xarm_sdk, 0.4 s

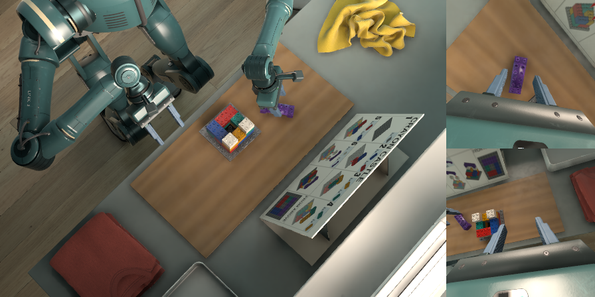R 437 -154 196, 62 2 -78, 3 -100 0, 60. L 543 148 75, 27 18 -95, 58 -81 0, 54. Base. Camera 951 -405 1711, -24 20 -95, 68 74 -2
right.set_servo_cartesian([437.4, -153.8, 195.9, -180.0, -38.3, 1.9])
right.set_gripper_position(466)
left.set_servo_cartesian([542.6, 147.5, 74.7, 179.7, -18.8, 35.5])
left.set_gripper_position(419)
base.move(0.0, 0.0, 0.0)

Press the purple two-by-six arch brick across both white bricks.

right.set_servo_cartesian([437.5, -153.9, 195.9, -180.0, -38.4, 1.9])
left.set_servo_cartesian([539.6, 148.3, 59.8, 179.7, -18.8, 36.8])
base.move(-0.1, 0.0, 0.0)
